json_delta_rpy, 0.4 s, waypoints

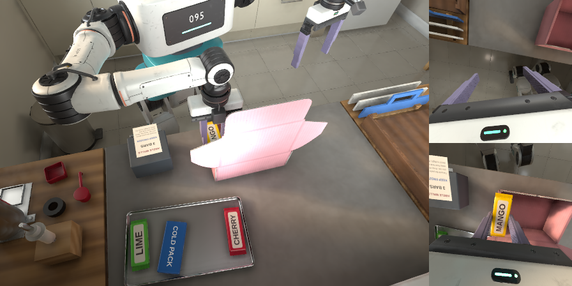R 407 -106 878, 0 0 -100, 32 95 0, 45. L 354 308 966, 0 0 -100, 0 -100 0, 128. Base. Camera 752 -345 1473, -46 32 -83, 55 83 2

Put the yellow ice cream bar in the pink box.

{"right": {"position": {"x": 29.7, "y": 52.5, "z": -61.8}, "rotation": {"roll": 0.3, "pitch": -0.1, "yaw": -3.0}, "grip": 0.33}, "left": {"position": {"x": -0.4, "y": 0.4, "z": 0.1}, "rotation": {"roll": -0.1, "pitch": 0.0, "yaw": 0.0}}, "base": {"forward": -0.6, "left": 0.0, "turn_left": 0.0}}
